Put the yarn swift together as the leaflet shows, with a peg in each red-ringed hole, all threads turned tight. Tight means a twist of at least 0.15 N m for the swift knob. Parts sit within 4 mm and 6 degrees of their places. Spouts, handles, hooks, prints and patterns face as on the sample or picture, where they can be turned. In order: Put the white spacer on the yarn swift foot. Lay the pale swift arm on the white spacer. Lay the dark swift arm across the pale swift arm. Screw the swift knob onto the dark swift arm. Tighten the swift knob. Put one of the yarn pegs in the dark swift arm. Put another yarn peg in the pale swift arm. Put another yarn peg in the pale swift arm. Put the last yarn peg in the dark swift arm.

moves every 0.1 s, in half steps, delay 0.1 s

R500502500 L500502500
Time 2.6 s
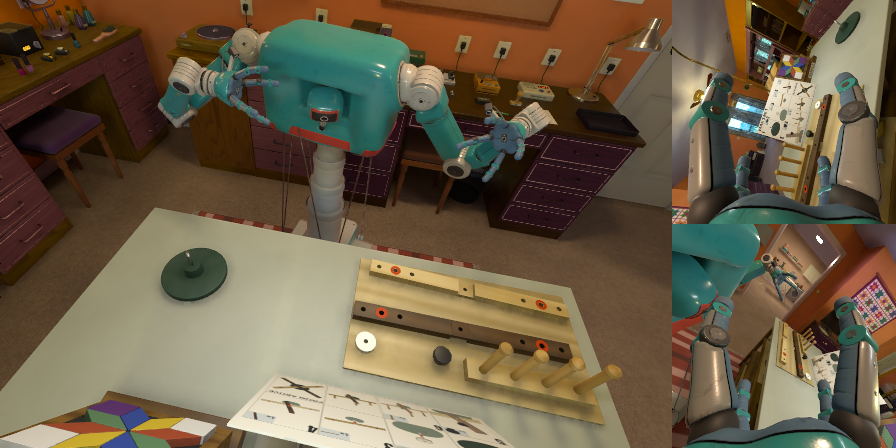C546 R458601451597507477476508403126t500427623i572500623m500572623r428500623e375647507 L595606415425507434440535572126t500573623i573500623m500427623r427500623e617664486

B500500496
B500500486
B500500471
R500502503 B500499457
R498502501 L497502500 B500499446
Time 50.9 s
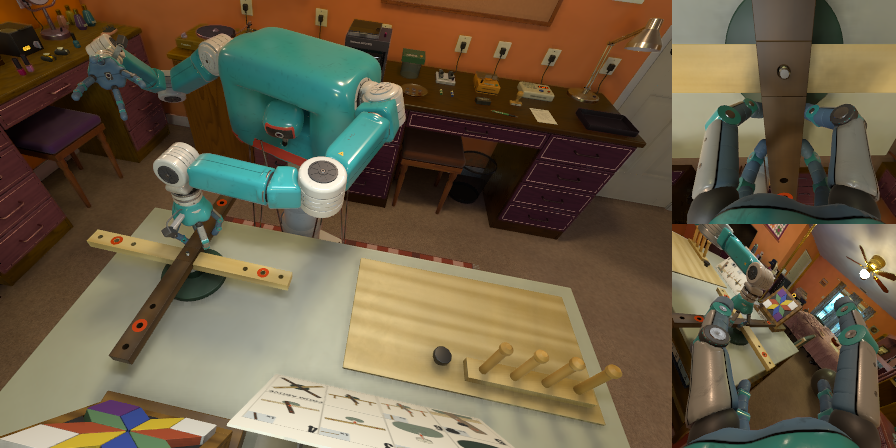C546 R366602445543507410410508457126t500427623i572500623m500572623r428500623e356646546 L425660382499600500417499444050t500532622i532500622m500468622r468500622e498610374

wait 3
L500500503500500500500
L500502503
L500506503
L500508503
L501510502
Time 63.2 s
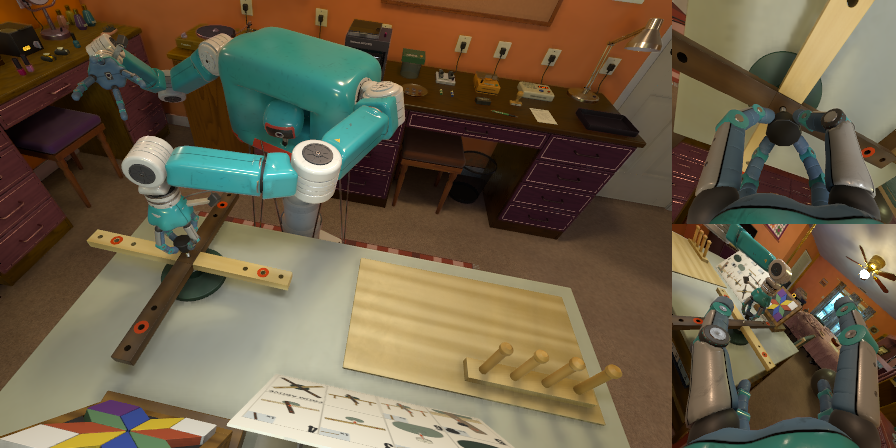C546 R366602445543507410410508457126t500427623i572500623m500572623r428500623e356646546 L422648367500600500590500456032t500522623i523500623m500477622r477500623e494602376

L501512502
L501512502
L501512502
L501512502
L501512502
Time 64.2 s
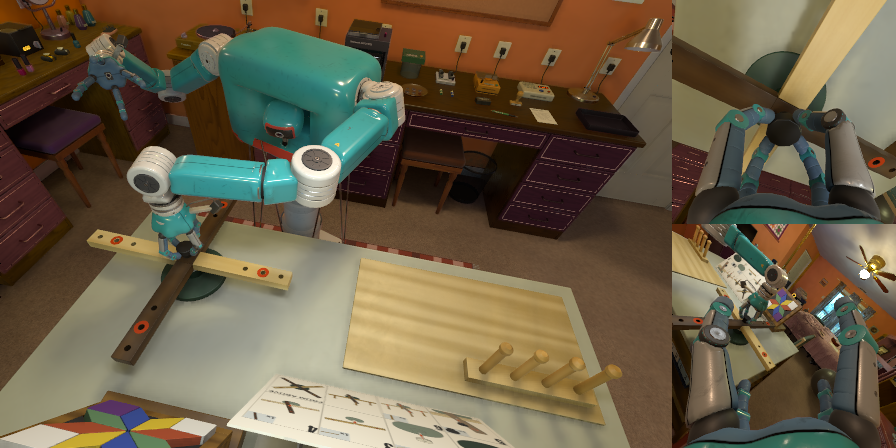C546 R366602445543507410410508457126t500427623i572500623m500572623r428500623e356646546 L422653367500600500590500456032t500522623i523500623m500477622r477500623e494604376

L501502502500522500500
L501502502500546500500
L501502502500572500500
L501502502500594500500
L500502500502602499500
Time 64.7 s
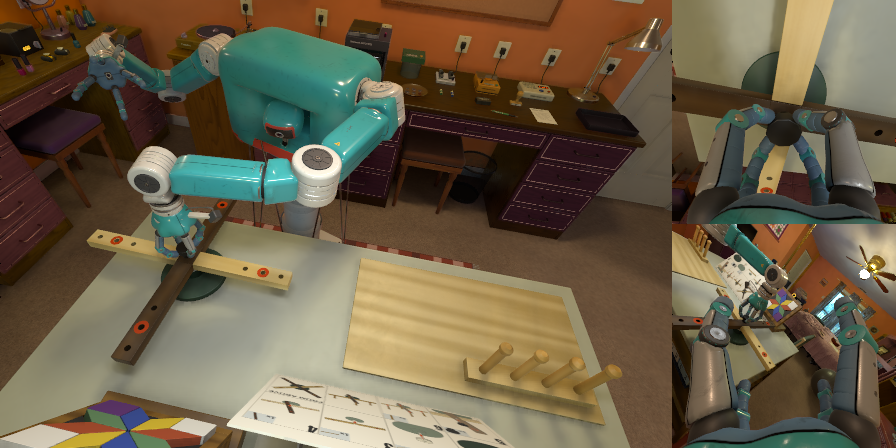C546 R366602445543507410410508457126t500427623i572500623m500572623r428500623e356646546 L422653367499600500564500424032t500522623i523500623m500477622r477500623e494604376

L500502500502604499500
L501502502500602500500
L501502502500604500500
L500502500500604500500
L501502502500604500500
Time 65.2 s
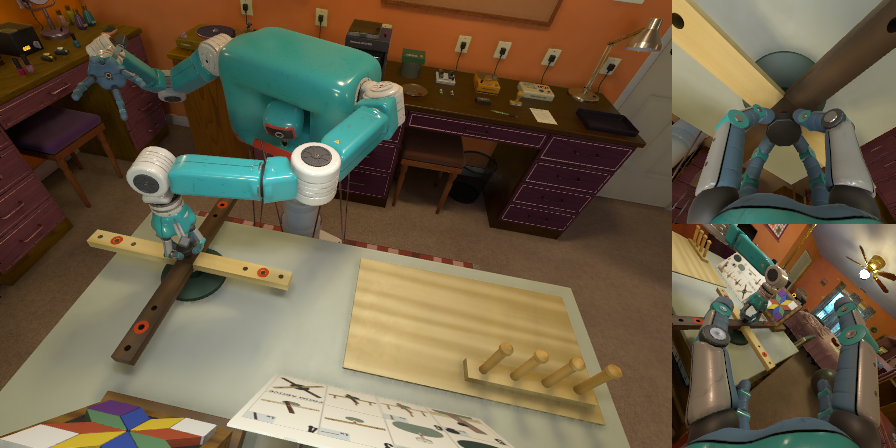C546 R366602445543507410410508457126t500427623i572500623m500572623r428500623e356646546 L422653367500600500463500407032t500522623i523500623m500477622r477500623e494603376

L501502502500602500500
L500502500502604499500
L500502500502604499500
L501502502500602500500
L501502502501604502500
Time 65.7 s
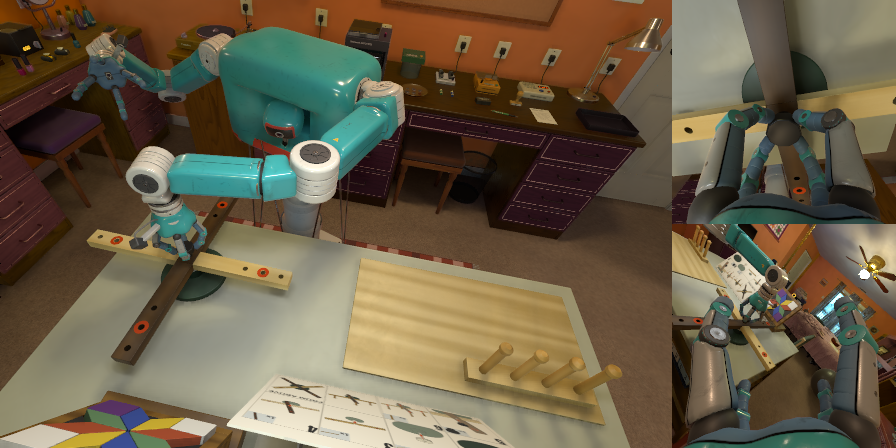C546 R366602445543507410410508457126t500427623i572500623m500572623r428500623e356646546 L422653367500600500402500478032t500522623i523500623m500477622r477500623e494602376

L500502500503604500500
L500502500502604499500
L500502500500604500500
L500502500500604500500
L501502502501604502500
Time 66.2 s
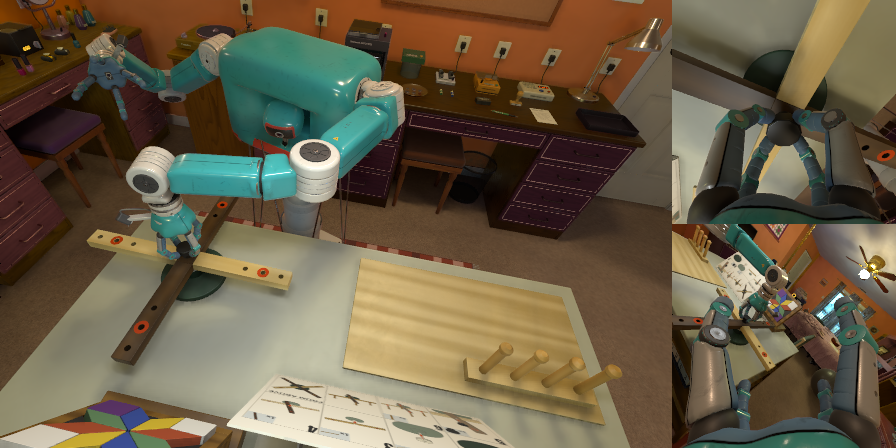C546 R366602445543507410410508457126t500427623i572500623m500572623r428500623e356646546 L422653367500600500427500568032t500522623i523500623m500477622r477500623e494601376

L501502502501604502500
L500502500502604499500
L500502500502604499500
L500502500500604500500
L501502502500604500500
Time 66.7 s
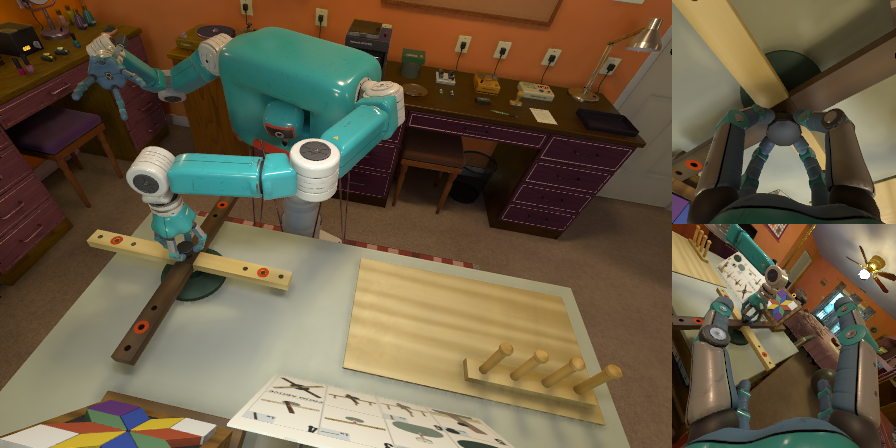C546 R366602445543507410410508457126t500427623i572500623m500572623r428500623e356646546 L422653367500600500515500599032t500522623i523500623m500477622r477500623e494601376

L501502502500604500500
L500502500502604499500
L500502500502600499500
L500502500502582499500
L501502502500560500500t500492497i488500495m500511496r512500495
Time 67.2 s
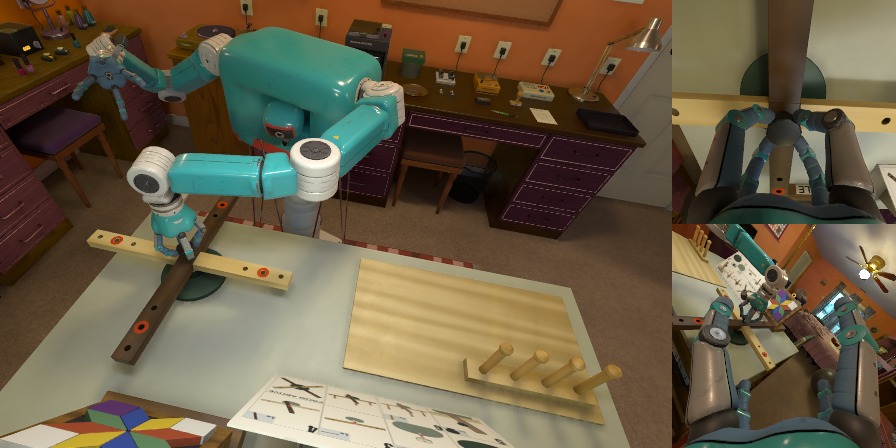C546 R366602445543507410410508457126t500427623i572500623m500572623r428500623e356646546 L422653367500600500584500554032t500522623i523500623m500477622r477500623e494600376

L501504502500532500500t500497499i496500499m500504499r504500499
L500504500500512500500t500501500i501500500m500499500r499500500
Lt500502500i502500500m500498500r498500500
Lt500503500i503500500m500497500r497500500
Lt500503500i503500500m500496500r497500500
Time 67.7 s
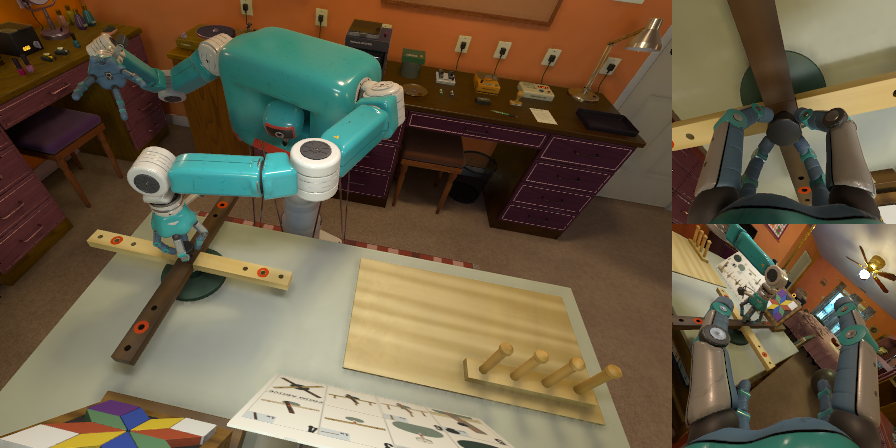C546 R366602445543507410410508457126t500427623i572500623m500572623r428500623e356646546 L422653367500600500594500535036t500525623i525500623m500475622r475500623e494600376

Lt500503500i503500500m500497500r497500500
hold
L501500502500496500500t500502500i502500500r498500500
L501500502500478500500
L501500502500454500500m500499500
